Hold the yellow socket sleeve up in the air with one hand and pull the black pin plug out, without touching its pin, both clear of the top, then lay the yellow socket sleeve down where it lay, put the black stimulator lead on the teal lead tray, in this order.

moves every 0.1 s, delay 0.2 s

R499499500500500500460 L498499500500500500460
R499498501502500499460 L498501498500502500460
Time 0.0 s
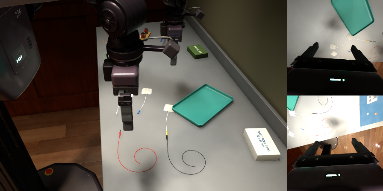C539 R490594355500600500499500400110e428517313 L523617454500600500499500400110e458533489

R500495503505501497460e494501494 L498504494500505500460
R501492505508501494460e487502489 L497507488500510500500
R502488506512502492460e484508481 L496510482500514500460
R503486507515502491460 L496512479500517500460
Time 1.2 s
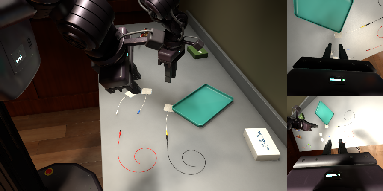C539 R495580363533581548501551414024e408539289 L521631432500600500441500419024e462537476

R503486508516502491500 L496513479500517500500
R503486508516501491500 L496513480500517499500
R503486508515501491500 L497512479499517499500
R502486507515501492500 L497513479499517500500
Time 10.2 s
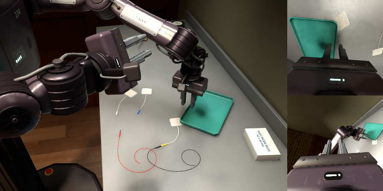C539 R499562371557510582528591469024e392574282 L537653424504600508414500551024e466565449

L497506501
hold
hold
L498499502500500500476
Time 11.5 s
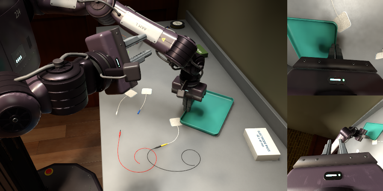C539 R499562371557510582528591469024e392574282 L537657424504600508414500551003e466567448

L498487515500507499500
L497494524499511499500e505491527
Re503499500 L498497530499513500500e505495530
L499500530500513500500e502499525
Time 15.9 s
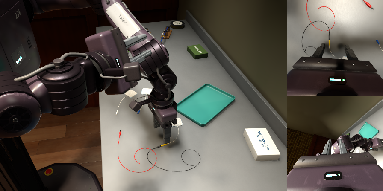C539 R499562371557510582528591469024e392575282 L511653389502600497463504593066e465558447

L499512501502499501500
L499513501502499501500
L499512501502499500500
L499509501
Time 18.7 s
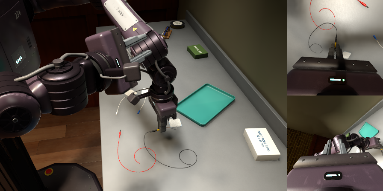C539 R499562371557510582528591469024e392575282 L512638389506600494477507597004e464549452

L500450498494517493500
L500450498494516494500
L499451499494516494500e490474516
L499450498494517494500
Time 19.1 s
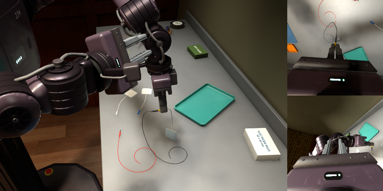C539 R499562371557510582528591469024e392575282 L512619387513598484500516599004e462537462

L499450498494517493500
L499450498494516493500
L499450496494516494500
L499449493494516494500
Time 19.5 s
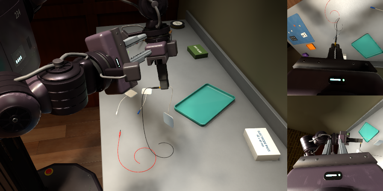C539 R499562371557510582528591469024e392575282 L512595386517594470530524592004e457526470

L498450489495515494500
L497452486495513495500
L497458483496511496500
L497465483497509496500
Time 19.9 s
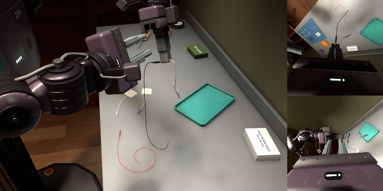C539 R499562371557510582528591469024e392575282 L512575382517590460550527582004e452520470

L497475487498506497500
L498484493498504498500
L498493498
L499497501
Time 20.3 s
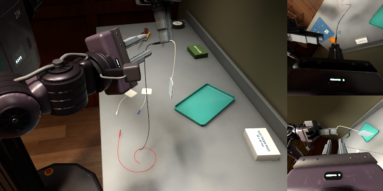C539 R499562371557510582528591469024e392575282 L511562375516587454561528574004e449516465

hold
hold
hold
R503500507 L498500501
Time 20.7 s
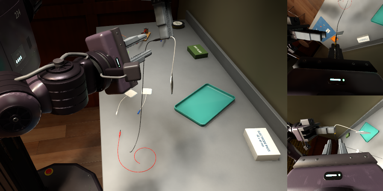C539 R499562371557510582528591469024e392575282 L511561375516587453562528573004e449516465

R508502515
R511503519
R512502519
R508501515
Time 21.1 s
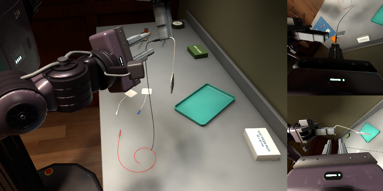C539 R503563376557510582528591469024e397567282 L511561374516587453562528573004e449516465

R504500509
hold
hold
R498499501500500500476
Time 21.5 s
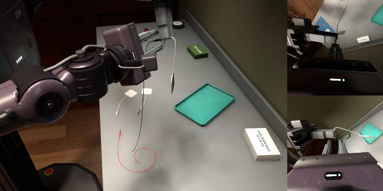C539 R506564380557510582528591469024e401559282 L511561375516587453562528573004e449516465

hold
hold
hold
hold
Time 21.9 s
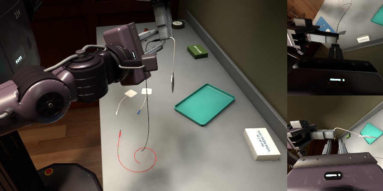C539 R506564380557510582528591469018e401559282 L511561374516587453562528573004e449516465

hold
hold
hold
R497500503
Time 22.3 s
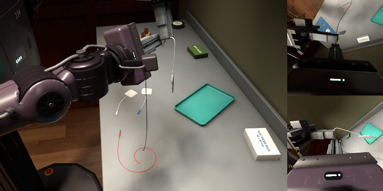C539 R506564380557510582528591469004e401559282 L511561375516587453562528573004e449516465

R494501504
R491503506
R489504507
R487505508
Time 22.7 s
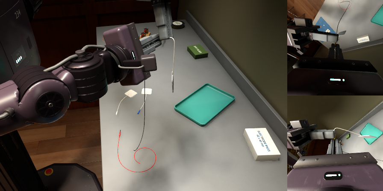C539 R505564380557510581528591469004e400560282 L511561375515587454562528573004e449516465

R488505507
R492503505
hold
hold
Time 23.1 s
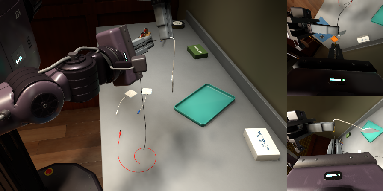C539 R501566383557510582528591469004e399563282 L511561375516587453562528573004e449516465

hold
L499501508500497501500
L500503516500494502500
R498499502 L501505526500490503500
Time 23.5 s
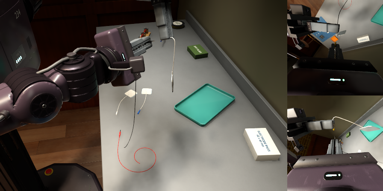C539 R501567383557510582528591469004e399563282 L511561375516587453561528574004e449516466

L502507534501486504500
L503508539501484505500
L503509539501483505500
L502510536501483505500e499502520
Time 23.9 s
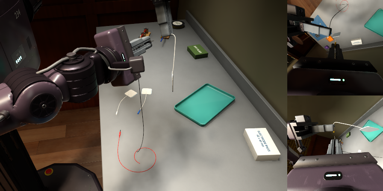C539 R501567383557510582528591469004e399563282 L513564387520588457546530584004e449517476

L501512532501483505500e499502517
L501515527501482505500e501505512
L501517523501482505500
L501519519501483505500
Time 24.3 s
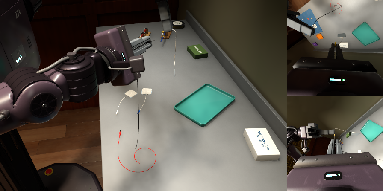C539 R501566383557510582528591469004e399563282 L514569402523590464520532593004e449519485

L500520515501483505500
L500521514501483505500
L499521514501483505500
L499520514501483505500
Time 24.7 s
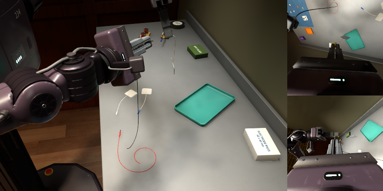C539 R501567383557510582528591469004e399563282 L515579410525593472489531594004e451522487

L499520514501483505500e503503499
L499521514501483505500e501500498
L499520513500483505500e503503498
L499521514500483505500e505507499
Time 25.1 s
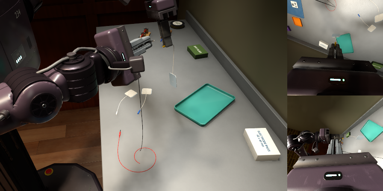C539 R501566383557510582528591469004e399563282 L516589415523595480462528588004e452524488

L499521514501483505500e504505497
L499521514501482505500e503503496
L499520514501482505500e505505496
L499520513501483505500e507509497
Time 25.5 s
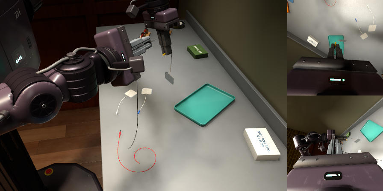C539 R501567383557510582528591469004e399563282 L516597420521597486441524577004e453526488

L499520513501483505500e508511498
L499521514501483505500e507511498
L499521514500483505500e505507497
L498521513501483505500e504505495
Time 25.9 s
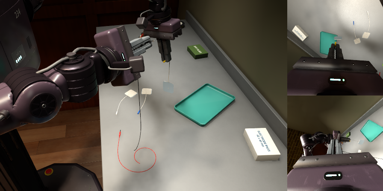C539 R501566383557510582528591469004e399563282 L516606426516598492421517558004e456529487

L498520512501483504500e505507495
L498521510501483505500
L499523508500483505500
L499524502500483505500
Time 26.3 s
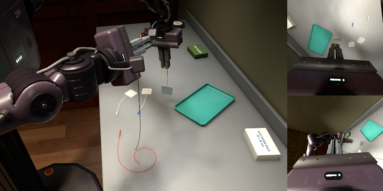C539 R501566383557510582528591469004e399563282 L516617431509600498406509532004e458533486

L499525497501484504500
L499524488501487503500
L499522480500490503500
L499521473500494502500
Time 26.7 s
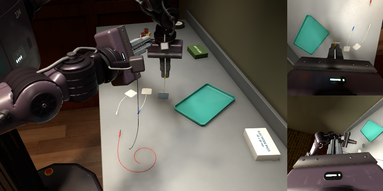C539 R501567383557510582528591469004e399563282 L516627431503600500401503511004e463540481

L499520469500497501500
L499521468
L499522468
L499524470
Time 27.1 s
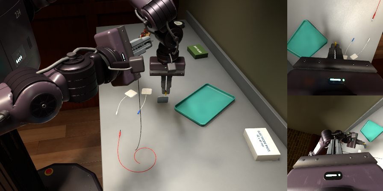C539 R501567383557510582528591469004e399563282 L516638416499600500400499503004e466548468

L500525473e500517468
L500526476e499521470
L499526479
L498524485
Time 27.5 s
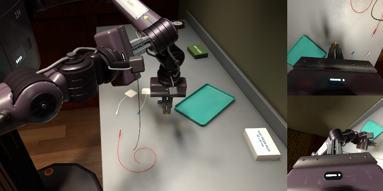C539 R501566383557510582528591469004e399563282 L516648405500600500400500503004e466556454

L499520490
L499515496
L499509500500500499518
L499504501
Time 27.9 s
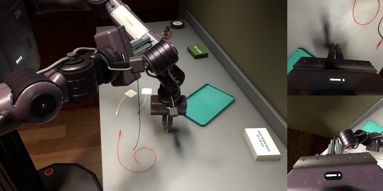C539 R501567383557510582528591469004e399563282 L516658398500600500400500503004e465563448

hold
hold
hold
hold
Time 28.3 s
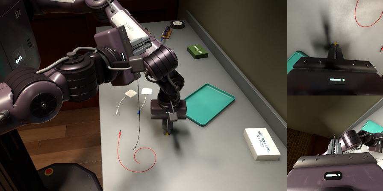C539 R501566383557510582528591469004e399563282 L517660398500600500400500503014e465564447

hold
hold
L497488502
L497476502499499500500
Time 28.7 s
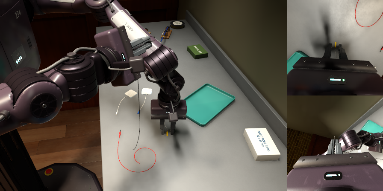C539 R501567383557510582528591469004e399563282 L517660398500600500400500503022e465564447

L496461502497495499500
L493452502494491498500
L491448503492488497500
L490448502490486496500
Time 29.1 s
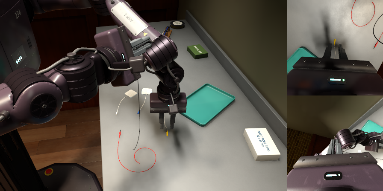C539 R501567383557510582528591469004e399563282 L515647398502600497400502498022e467555457

L489448502489485496500e496478540
L489449502489485497500
L489449501490486497500
L490449502490486496500e488478527
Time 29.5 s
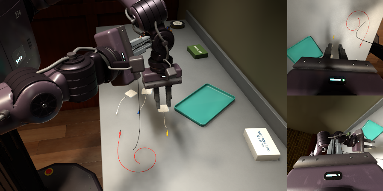C539 R501566383557510582528591469004e399563282 L511625399510598483403505476022e465545475

L490449502489485496500e486477526
L489448502489485496500e488484523
L490448503489485496500e489488520
L491449503490485496500e485482517
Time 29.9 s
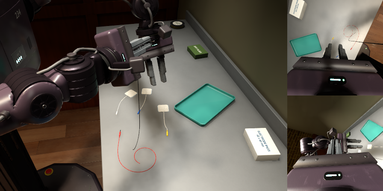C539 R501566383557510582528591469004e399563282 L507602399521593471411505454022e460537488

L490449503490486497500e482478514
L489449502490486497500e484481513
L488451500489485496500e487486509
L486457496490485496500e486483505
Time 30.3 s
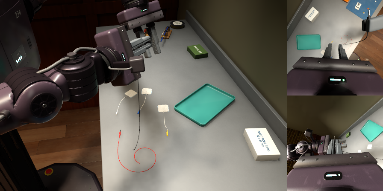C539 R501567383557510582528591469004e399563282 L503579400534586463424501435022e453528495

L480475485491488497500e488482496
L475493475493490497500
L478504476495493498500
L484505482497496499500
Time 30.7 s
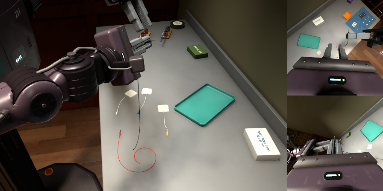C539 R501566383557510582528591469004e399563282 L496565395546579459439494421022e448521494

L491504492
L496501499
hold
hold
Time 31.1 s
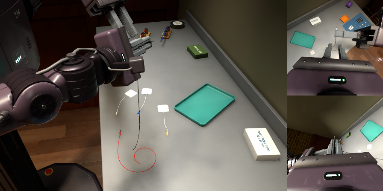C539 R501567383557510582528591469004e399563282 L490567388550577459444492418022e449521490

L504502497
L509504493
L510506492
L509506494
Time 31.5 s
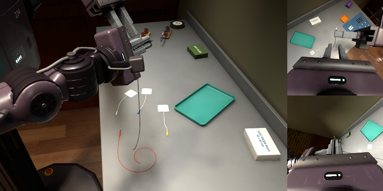C539 R501566383557510582528591469004e399563282 L492567387549576459444492418022e450521488

L506505497
L502504498
hold
hold
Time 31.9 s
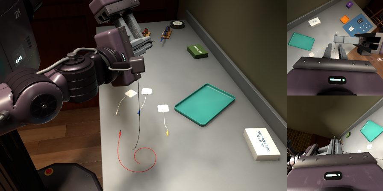C539 R501567383557510582528591469004e399563282 L496570384549577459443492418022e452522486

L499499501500500499478
hold
hold
hold
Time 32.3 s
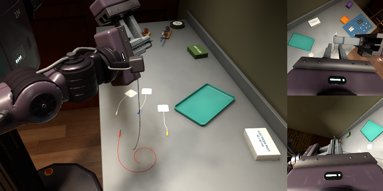C539 R501566383557510582528591469004e399563282 L496571384550576459443493418022e452522486

hold
hold
hold
hold
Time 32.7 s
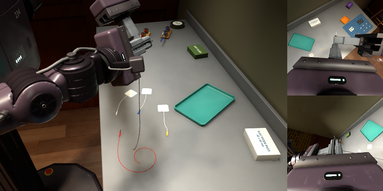C539 R501567383557510582528591469004e399563282 L496571384550576459443493418000e452522486

R499499501500500500520
hold
hold
hold
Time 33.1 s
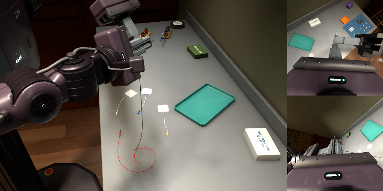C539 R501566383557510582528591469004e399563282 L496571384550576459443493418000e452522486

hold
hold
R497499499
R492498492
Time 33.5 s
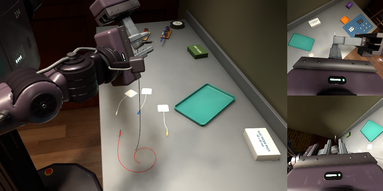C539 R501566383557510582528591469024e399563282 L496571384550576459443493418000e452522486

R485497483 L500499503
R478495472e473546503 L503499506500499500500
R474494465e467546507 L509499511500498500500
R473496463 L516498517500497499500
